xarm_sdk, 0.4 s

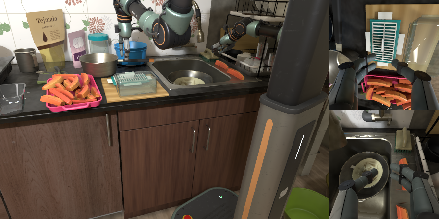R 494 -333 932, 75 -14 -65, -19 -98 0, 27, tips 0 -22 145, 12 21 146, -12 21 146. L 550 201 962, 15 -5 -99, -94 30 -16, 33, tips 0 25 145, 12 -25 147, -12 -25 147. Base. Camera -399 689 1238, 71 -54 -46, -59 -81 3
right.set_servo_cartesian([494.1, -333.3, 932.0, -179.8, -49.4, -11.0])
right.set_gripper_position(180)
right.move_thumb(0.0, -22.3, 144.8)
right.move_index(11.5, 21.4, 146.1)
right.move_middle(-11.5, 21.4, 146.1)
left.set_servo_cartesian([549.5, 200.5, 962.0, -171.1, -0.4, -107.7])
left.set_gripper_position(222)
left.move_thumb(0.0, 25.4, 145.3)
left.move_index(11.5, -24.6, 146.8)
left.move_middle(-11.5, -24.6, 146.8)
base.move(0.0, 0.0, 0.0)

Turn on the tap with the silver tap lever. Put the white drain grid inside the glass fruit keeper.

right.set_servo_cartesian([587.1, -368.4, 915.2, -179.7, -53.9, -14.2])
right.set_gripper_position(138)
right.move_thumb(0.0, -20.4, 144.6)
right.move_index(11.5, 19.6, 145.9)
right.move_middle(-11.5, 19.6, 145.9)
left.set_servo_cartesian([561.4, 178.9, 926.0, -178.3, -0.2, -107.7])
left.set_gripper_position(117)
left.move_thumb(0.0, 13.5, 141.9)
left.move_index(11.5, -14.6, 144.0)
left.move_middle(-11.5, -14.6, 144.0)
base.move(0.0, 0.2, 0.0)
